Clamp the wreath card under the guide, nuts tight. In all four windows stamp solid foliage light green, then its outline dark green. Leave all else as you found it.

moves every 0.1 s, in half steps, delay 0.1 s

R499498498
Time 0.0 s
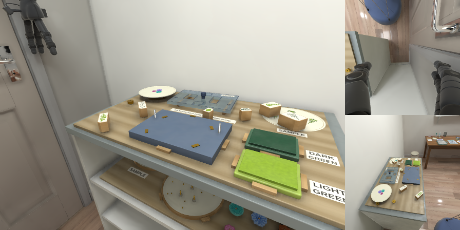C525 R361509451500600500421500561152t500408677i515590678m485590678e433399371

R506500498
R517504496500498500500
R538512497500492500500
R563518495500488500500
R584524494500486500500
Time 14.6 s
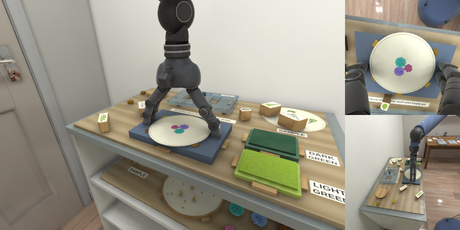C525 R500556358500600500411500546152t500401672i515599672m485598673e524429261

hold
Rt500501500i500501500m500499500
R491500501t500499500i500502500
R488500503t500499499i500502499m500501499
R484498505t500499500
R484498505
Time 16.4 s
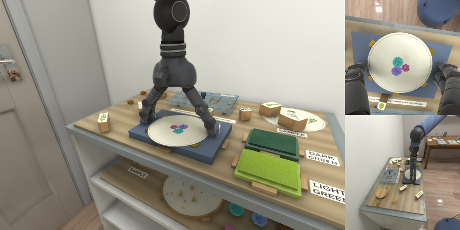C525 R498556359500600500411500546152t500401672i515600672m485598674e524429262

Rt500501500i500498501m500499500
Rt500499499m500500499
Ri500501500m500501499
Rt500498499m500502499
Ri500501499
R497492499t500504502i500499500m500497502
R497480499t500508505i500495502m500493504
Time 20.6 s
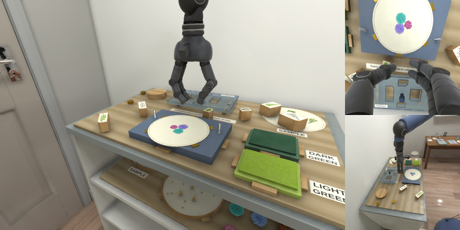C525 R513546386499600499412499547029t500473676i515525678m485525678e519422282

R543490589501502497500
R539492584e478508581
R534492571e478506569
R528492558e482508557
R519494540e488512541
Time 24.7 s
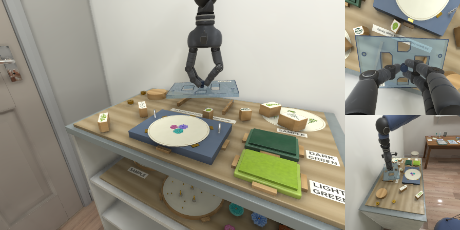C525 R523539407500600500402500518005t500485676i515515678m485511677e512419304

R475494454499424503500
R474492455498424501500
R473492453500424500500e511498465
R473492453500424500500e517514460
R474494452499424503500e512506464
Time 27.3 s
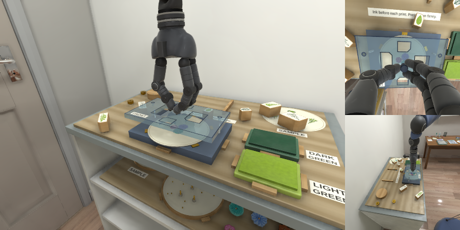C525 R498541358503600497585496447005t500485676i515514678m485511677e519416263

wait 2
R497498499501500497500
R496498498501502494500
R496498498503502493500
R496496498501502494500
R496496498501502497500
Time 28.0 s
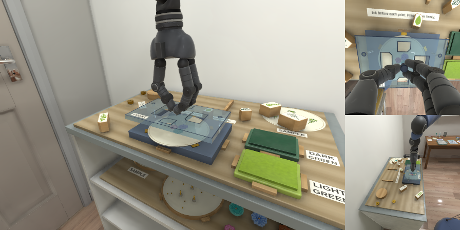C525 R498542358505600498584494447005t500485676i515514678m485511677e519415263

Ri500483493m500489496
hold
hold
hold
hold
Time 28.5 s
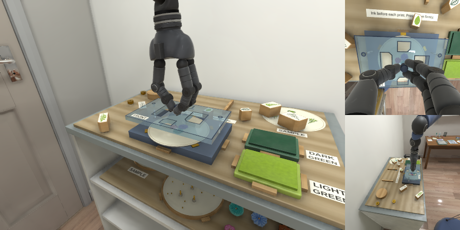C525 R498542358506600498584494446005t500485676i515514678m485511678e519415263

hold
R498496501
R498500501499500498500
R497502499497502499500
hold
R497500499500500500500
R497502499
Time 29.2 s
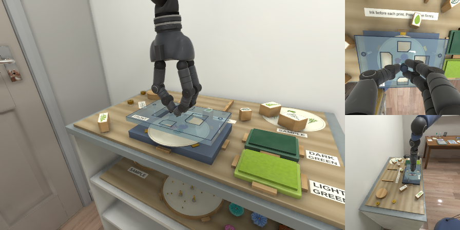C525 R498543358506600497583493445005t500485676i515514678m485511678e519416264

R497504499
R497506499
R497506499
R497508499
R496506500
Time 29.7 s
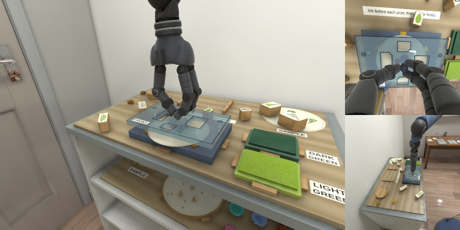C525 R498545358507600497584493446005t500485676i515514678m485511678e520417265

R497508499
R497508499
R497508499
R497506499
R497506499
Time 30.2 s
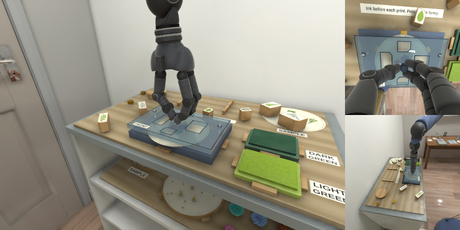C525 R498549358506600497584493446005t500485676i515514678m485511678e520419266

R497506499e500504504
R497508499
R497504499
R497496499
hold
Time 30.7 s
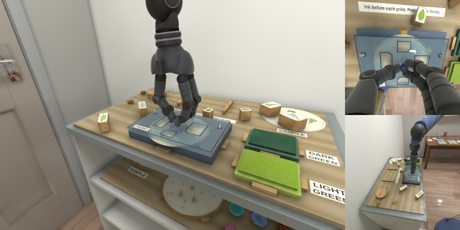C525 R498550358507600497584493445005t500485676i515514678m485511678e520419267

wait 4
Rt500516492i500484493m500491496
Rt500507497i500493497m500496498
Rt500499500i500501500m500501500
R497494499t500498500i500502500m500502500
Rt500497500i500503500m500503500
R497492499t500497500i500503500m500504500
R497482499t500491500i500509500m500513500
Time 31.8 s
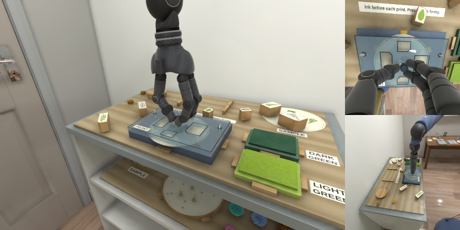C525 R498550358507600497584493446010t500482676i515517678m485513678e520419266

R496472500t500490501i500511500m500517500
R493460504t500492500i500508500m500512500
R489454512500498500500t500496500m500505500
R473464532500492500500
R458486553500488500500t500499500m500499500e487484558
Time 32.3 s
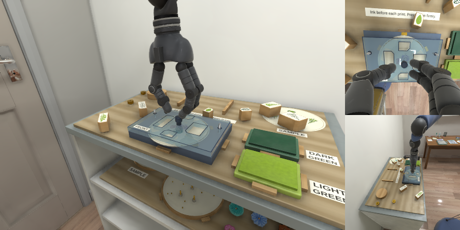C525 R498542359506600498584493446033t500472676i515528678m485529678e519416265

R445504571499486503500e485490583
R439508582499484503500e484496591
R435508584502482503500e481502593
R432510584502480503500e480504591
R434508583502482503500e476506589
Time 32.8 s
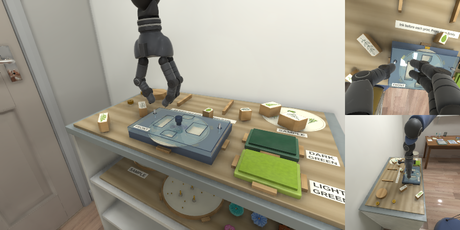C525 R484543378505600498590494458034t500471676i515528678m485528678e514412287

R433508585502482503500e473506588
R433508585502482503500
R433510585502482503500
R435510584502482503500
R435510584501482502500
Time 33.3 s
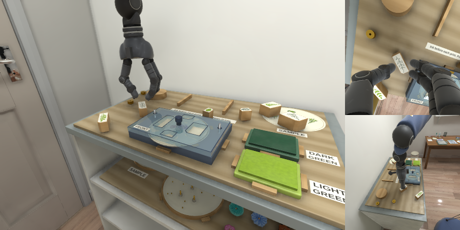C525 R468546400503600499596497473034t500471676i515528678m485528678e506413311

R437508580501482502500e457510582
R439508575501484502500e458510575
R450508563504486502500e467514559
R460508549504490502500
R478510528501494502500
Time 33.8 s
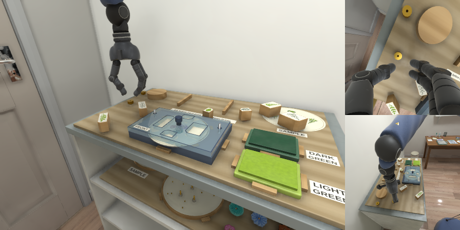C525 R452549422501600500599499489034t500471676i515528678m485528678e494416334

R489512512
R495508503
R497502499
hold
hold
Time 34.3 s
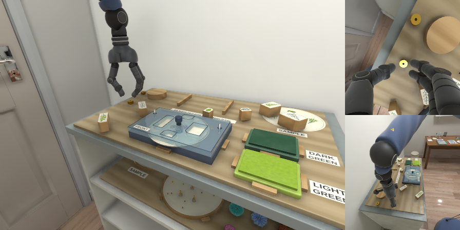C525 R450552425500600500600500491034t500471676i515528678m485528678e493418337

hold
R497506499
R497516499
R496528498
R496534498
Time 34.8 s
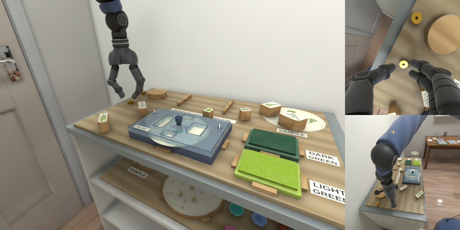C525 R450554425500600500600500491034t500471676i515528678m485528678e494419337

R497530499
R499518498
R499506498
hold
hold
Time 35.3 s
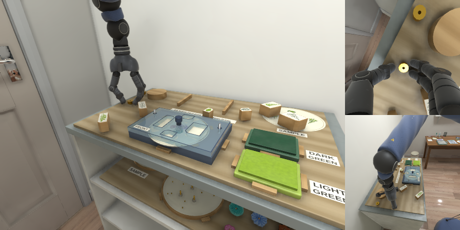C525 R450560424500600500600500491034t500471676i515528678m485528678e494423339

hold
Rt500504500i500495500m500496500
Rt500511500i500489500m500489500
Rt500505499i500495499m500496499
Rt500513495i500488496m500490497
Rt500520491i500482493m500484494
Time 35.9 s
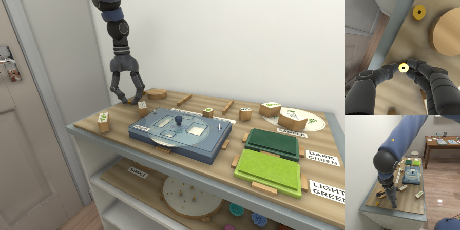C525 R450560424500600500600500491018t500480675i515520677m485520677e494423339

hold
R497496499t500515495i500487496m500487496
R497484499t500511496i500490497m500491497
R499468498500498500500t500511496
R506448487500494500500
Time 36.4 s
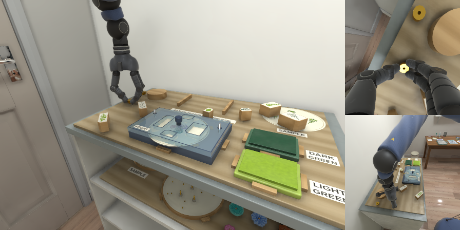C525 R450557424500600500600500491012t500482675i515517677m485518677e494421338

R517438470500490500500
R535446444500482500500e526460436
R552464422500474500500e536466420
R559478407500470500500t500513495i500489496m500490496e543476408
R560484405500470500500t500515494i500487496m500488496e543482404
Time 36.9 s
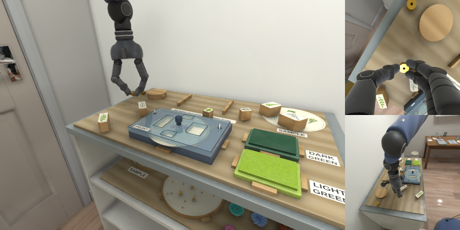C525 R459547411500600500600500506012t500482675i515517677m485518677e499413324

R563484405499470498500t500517493i500486495m500486495
R561482406497468499500t500518492i500485494m500485494
R559482410497470499500
R554486418500474500500
R542496433500478500500
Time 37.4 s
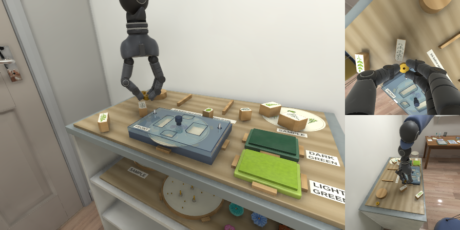C525 R475543386500600501594500533012t500483675i515517677m485517677e509408298

R528504451497484499500e524518449
R514512474497492499500e519530481
R504516491t500512495i500489496m500489496e517534494
R499512498499498498500t500511496i500490497m500490497e513526499
Re506512501
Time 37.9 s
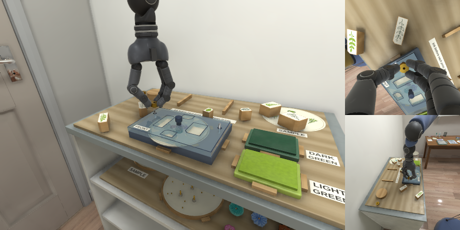C525 R481546378500600500591500542012t500483675i515517677m485517677e515413285

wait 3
Rt500510496i500491497m500492497
Ri500492497
hold
hold
R497498499
R497502499
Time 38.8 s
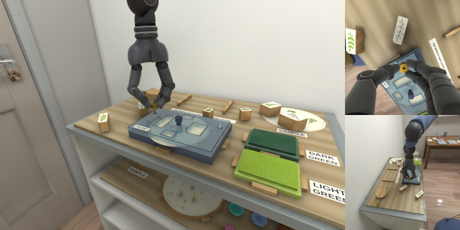C525 R481546377500600500590500543012t500482675i515517678m485517677e515414286

R499504498
R499504498
R497504499
R496506500
R497496499t500511495i500491496m500491496
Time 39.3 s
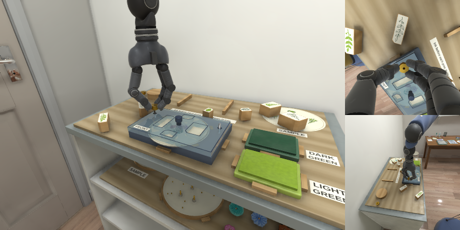C525 R481548377500600500590500543012t500482675i515517677m485517677e516415286

Rt500512495i500490496m500490496
hold
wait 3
R497498502t500510496i500491497m500491497
R498500504
hold
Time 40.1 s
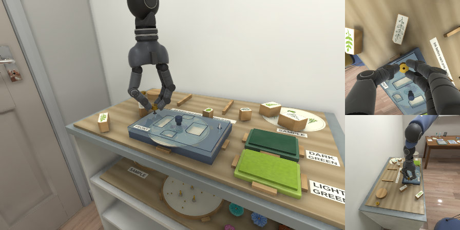C525 R481548377500600500590500543012t500482675i515517677m485517677e516415286

R496498500
R494498499t500513495i500490496m500490496
R496498498t500512495i500491496
R498498497t500511496i500491497m500491497
R500496496i500492497
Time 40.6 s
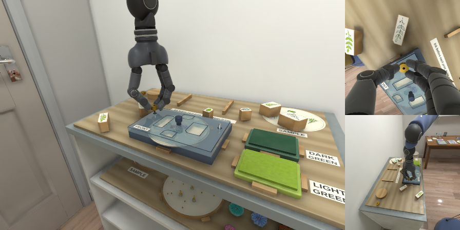C525 R481548378500600500590500543012t500482675i515517677m485517677e516415286

R501496497
R500496500
R499498503t500513495i500490496m500489496
Rt500515494i500489496m500488495
R498498501t500517493i500487495m500487494
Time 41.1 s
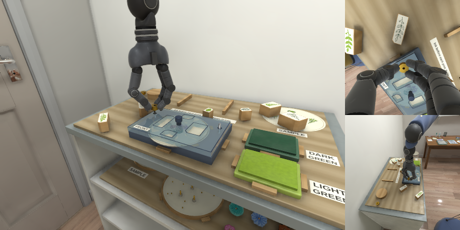C525 R481548377500600500590500543012t500482675i515517677m485517677e516415286

R497498499t500514494i500489496m500489495
Rt500510496i500492497m500492497
hold
hold
R497500499
R496504500
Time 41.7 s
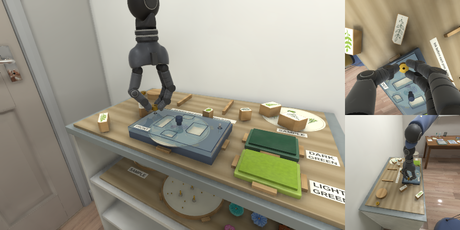C525 R481548377500600500590500543012t500482675i515517677m485517677e516415286

R496506500
R496506500
R497506499
R497508499
R497496499t500513495i500491497m500490496
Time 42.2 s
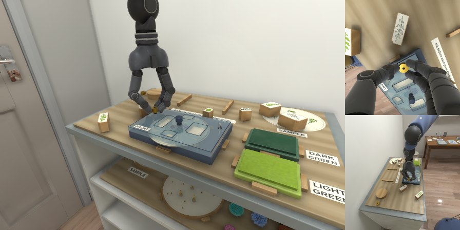C525 R481550378500600500590500543012t500482675i515516677m485517676e516416287

Rt500514494i500490497m500489496
R497498499
hold
hold
hold
R497498499498518501500t500512495i500492497m500491497
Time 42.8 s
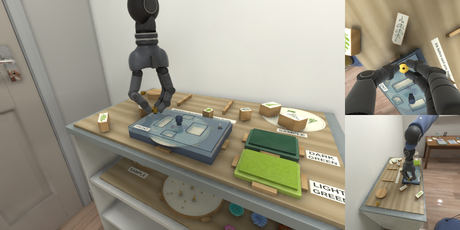C525 R481550378500600500590500543012t500482675i515516677m485516676e516416287

R496500500498540501500t500511496i500493498m500492497
R497500502500566500500
R497498502500586500500t500513495i500492497m500491496e510520496
R497500502500598500500t500515494i500490496m500489496
R497500502500600500500t500517493i500488495m500487495e508520497
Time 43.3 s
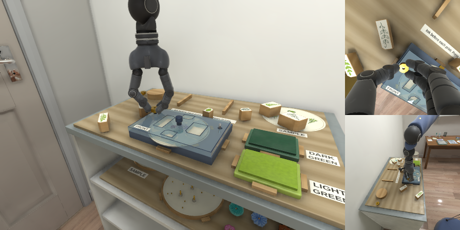C525 R481550378500600500599500483012t500482675i515516677m485517676e518420286

R497498502500600500500
R498500501499600498500
R498500501499600498500t500516493e509522499
R498498501500600500500i500489496
R498500501500600500500e508520495
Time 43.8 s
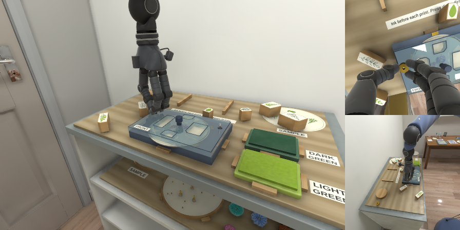C525 R481550379500600500555500417012t500482675i515516677m485517676e519423286

R500500500500600500500
R498498501499600498500
R499500498499600498500e508520495
R499500498500600500500
R499500498500600500500e506518494
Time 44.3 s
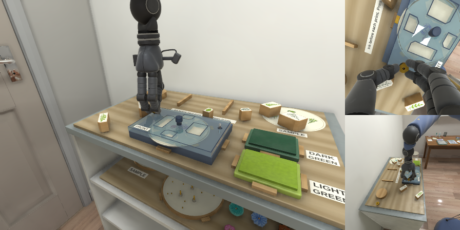C525 R482550379500600500469500405012t500482675i515516677m485517676e521428285

R499500498499600498500
R499500498499600498500
R496500498500600500500e507520493
R498500497500600500500
R496500498499600498500
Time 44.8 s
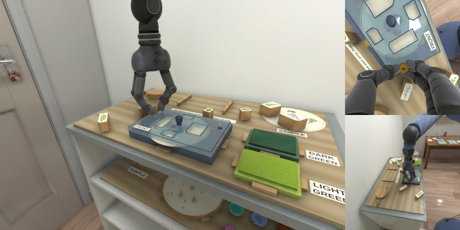C525 R482550378500600500406500466012t500482675i515516677m485516676e522432284

R496500498499598498500e507518496
R496500498500598500500
R496500498500600500500e506516494
R496500498499600498500
R494500499499600498500e505514497
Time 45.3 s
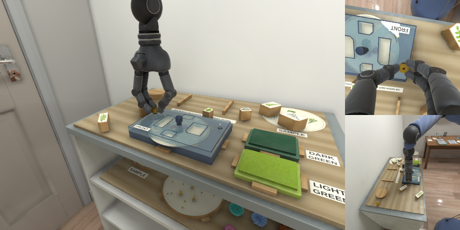C525 R482550378500600500415500553012t500482675i515516677m485516676e524436283

R494500499500600500500
R494500499500600500500e503516498
R494500499500600500500
R493500500499598498500e500496500
R493500500499594498500e495480503
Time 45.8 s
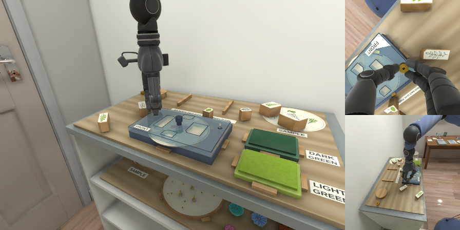C525 R482550377500600500489500599011t500482675i515516677m485516676e524439282

R494500502499592498500e497482502
R494500502500590500500e494476502
R496500500500584500500e494480502
R496498500500556500500
hold
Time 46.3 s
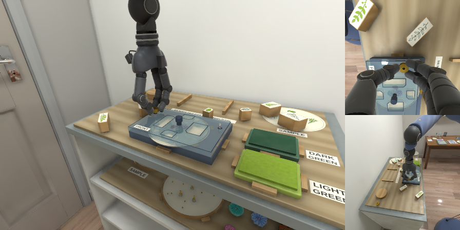C525 R481550377500600500563500578011t500482675i515516677m485516676e523432283

hold
hold
Rt500509496i500494498m500493498
R497496499500496500500t500501500i500499500m500499500
R497494499500488500500t500499500i500501500m500501500
R497496499500476500500t500498500i500502500m500502500
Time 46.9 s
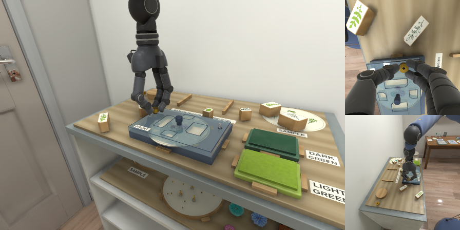C525 R481550377500600500564500577014t500481676i515518677m485518677e523433283

R497496499500452500500t500497500i500503500m500504500e498494501
R499496498500430500500t500494500i500506500m500506500
R500496500500412500500t500493500i500507500m500508500e497490499
R500498500500404500500m500506501
R500498500500402500500m500503501e497488499
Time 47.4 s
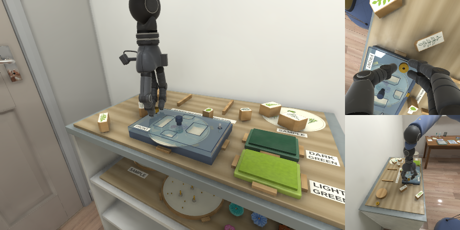C525 R481550377500600500514500599028t500474676i515524677m485525677e522430283

R500496500500402500500t500499501
R498496501500400500500e497486499
R498498501500400500500i500500501
R498498501500400500500e497490502
R498498501501400502500e496486500
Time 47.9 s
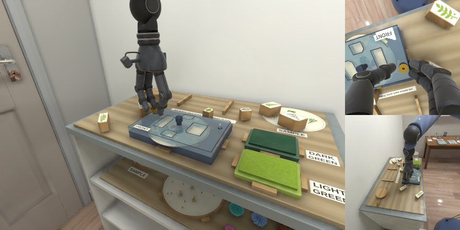C525 R482550377500600500431500572032t500472677i515527678m485527678e521427284

R498496501501400502500
R498496501502400499500
R498498501502400499500e493488504
R497498502500400500500
R497496502500400500500e493484504
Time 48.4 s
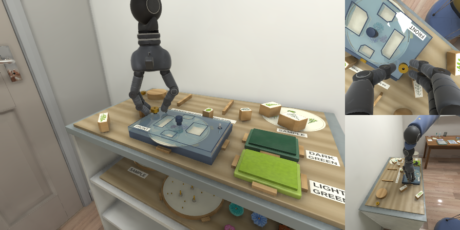C525 R482550378500600500400500490032t500472677i515526678m485527678e519423285

R497496502500400500500
R497496502500400500500e493484504
R496498500500400500500
R496496500501400502500e494484502
R496496500503402501500
